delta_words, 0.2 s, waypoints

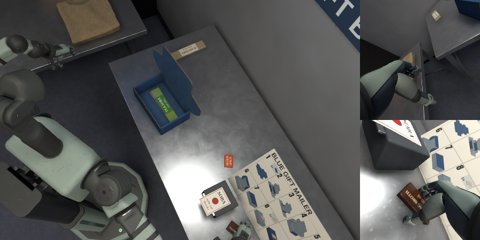R 294 1284 24, -1 100 -1, 61 2 80, 69, tips 13 -2 105, 18 80 106, 3 80 105, -11 80 102. L -484 1137 774, -1 100 1, -60 0 -80, 70, tips 13 2 104, 18 -81 106, 3 -80 106, -10 -81 102. Base. Camera 2097, 4 92 39, 100 -4 0

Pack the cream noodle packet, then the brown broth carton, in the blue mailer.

R down 1 tipaway 0 close 20t500512500i500490500m500488500r500488500 L right 1 close 1t500500500i500500500m500500500r500500500 B499500499
